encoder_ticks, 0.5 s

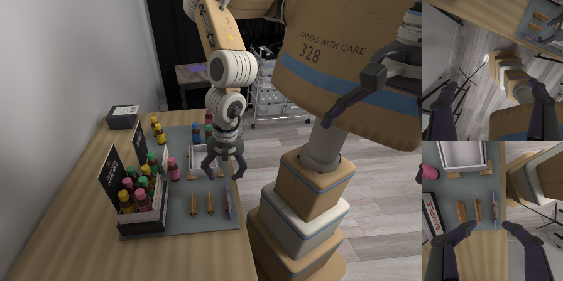R joints 101 -10 -124 85 -55 14 36, 359 -41 137, -1 -1 -100, -86 51 0, 46, tips 0 -38 146, 0 25 147. L joints 137 31 -96 138 -70 40 -69, 243 194 374, 0 0 -100, 0 -100 0, 126, tips 0 75 146, 0 -74 147. Torso joints 645. Base. Camera 564 300 591, -34 -70 -63, -88 47 -4
3200,1934,632,3012,1420,2212,2459,46,0,-38,146,0,25,147,3603,2400,954,3612,1246,2500,1268,126,0,75,146,0,-74,147,645,0,0,2048

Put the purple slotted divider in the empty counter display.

3039,1914,645,2880,1389,2116,2288,15,0,-18,144,0,6,142,3602,2400,953,3613,1247,2498,1268,126,0,75,146,0,-74,147,645,0,0,2048
